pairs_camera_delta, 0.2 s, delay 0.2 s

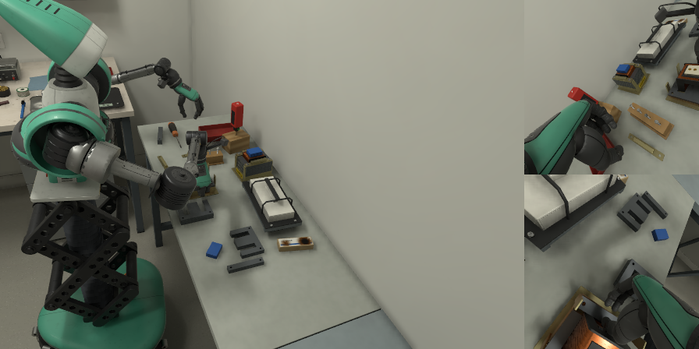R -233 47 1519, -27 43 86, 32 88 -35, 17, tips 15 30 123, 22 61 125, 4 61 125, -11 43 56, -22 42 51. L -299 -248 1662, -7 80 60, -100 -8 -2, 29, tips 15 -25 124, 21 -69 126, 4 -69 125, -12 -70 122, -28 -72 109. Base. Camera 1005, 8 -80 -59

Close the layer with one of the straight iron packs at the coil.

R: position x=+0 y=+1 z=-1 rotation rx=-0.1 ry=+0.0 rz=-0.1 grip=+8 thumb thumb_x=-1 thumb_y=-8 thumb_z=+1 index index_x=+0 index_y=+0 index_z=+0 middle middle_x=+0 middle_y=+0 middle_z=+0 ring ring_x=+0 ring_y=+0 ring_z=+0 little little_x=+1 little_y=-1 little_z=+1 | L: position x=+0 y=+0 z=+0 grip=+1 thumb thumb_x=+0 thumb_y=+0 thumb_z=+0 index index_x=+0 index_y=+0 index_z=+0 middle middle_x=+0 middle_y=+0 middle_z=+0 ring ring_x=+0 ring_y=+0 ring_z=+0 little little_x=+0 little_y=+0 little_z=+0 | base forward=+0 left=+0 turn_left=+0.0
